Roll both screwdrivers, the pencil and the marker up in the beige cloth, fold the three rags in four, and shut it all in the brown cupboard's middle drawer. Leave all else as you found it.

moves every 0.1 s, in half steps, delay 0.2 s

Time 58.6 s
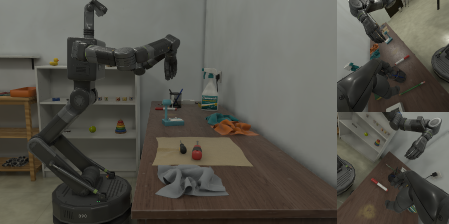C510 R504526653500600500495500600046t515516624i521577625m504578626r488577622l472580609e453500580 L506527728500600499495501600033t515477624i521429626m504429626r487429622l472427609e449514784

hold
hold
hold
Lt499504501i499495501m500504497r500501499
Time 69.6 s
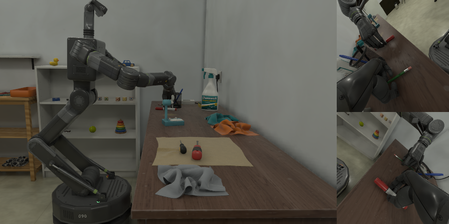C510 R502575677500600501501499600011t516532624i521560625m505558625r487554622l472555609e454524594 L506580727500600500497500600009t517470606i518436607m506456574r490460566l478461560e438536781

Rr501498499
hold
Li499499501
hold
hold
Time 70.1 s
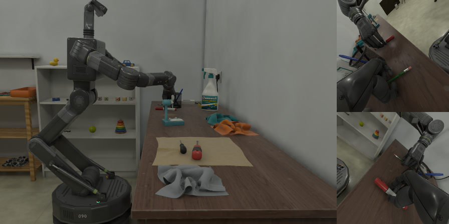C510 R502575677500600501501499600011t516532624i521560625m505558625r488555622l472555609e454524594 L506580727500600500497500600009t517470606i518436607m506456574r490460566l478461560e438536781

Lt500496500i500503500
Lt500495500i500505500
hold
Li500505500
Rt497517495r500498499 Li500505500
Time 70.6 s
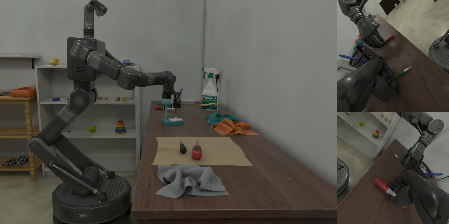C510 R502575677500600501501499600011t516532624i521560625m505558625r488555622l472555609e454524594 L506580727500600500497500600003t517466606i518439607m506456574r490460566l478461560e438536781

Lt500499500
Lt500498500i500505500
Lt500497500i500505500
Lt500497500
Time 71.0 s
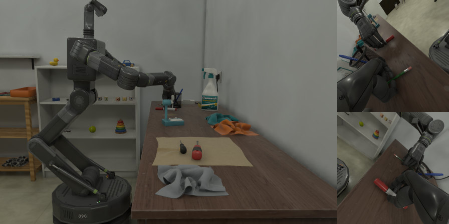C510 R502575677500600501501499600012t515532625i521559625m505558625r488555622l472555609e454524594 L506580727500600500497500600000t517464606i519444608m506456574r490460566l478461560e438536781

Lt500500499i500501499r500500499
Lt501498498i501502498m500500498r500500497l501500498
Lm500500497
Lt501496498i501504498m500500497r500500497l501500497
